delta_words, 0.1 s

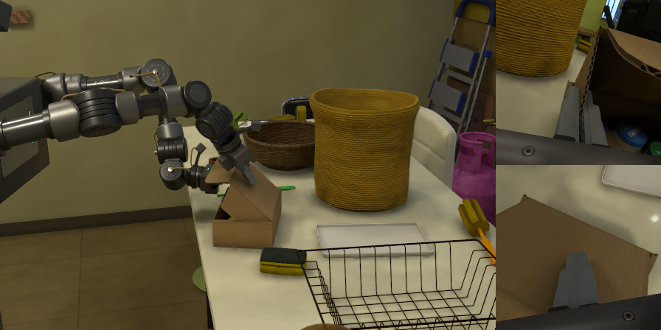R -1 645 1679, 44 86 25, 49 0 -87, 0. L -21 695 1816, 99 4 -12, -11 -3 -99, 2. Base. Camera 800, -1 34 94, 100 2 0

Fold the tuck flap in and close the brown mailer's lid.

R left 1 down 3 near 1 tipaway 0 L down 3 tipleft 1 close 2 B500500500
